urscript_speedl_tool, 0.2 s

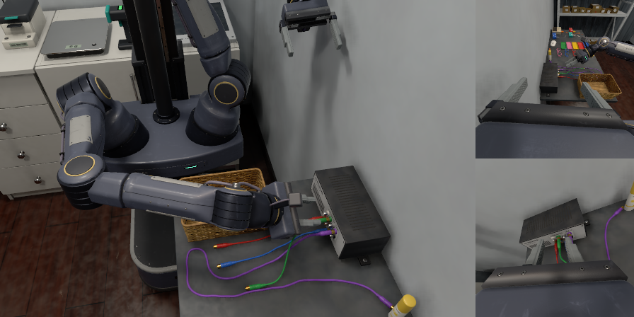R 166 662 451, 79 52 33, 16 34 -93, 42. L 187 448 788, 18 43 -88, -98 7 -16, 110. Camera 1571, 0 73 68, 100 0 0

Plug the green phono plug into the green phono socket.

speedl(in_tool([0.058, -0.034, -0.105, 0.00, 0.00, 0.00]), a=5) # right
rq_move(140) # right
speedl(in_tool([0.000, 0.000, 0.000, 0.00, 0.00, 0.00]), a=5) # left
rq_move(0) # left
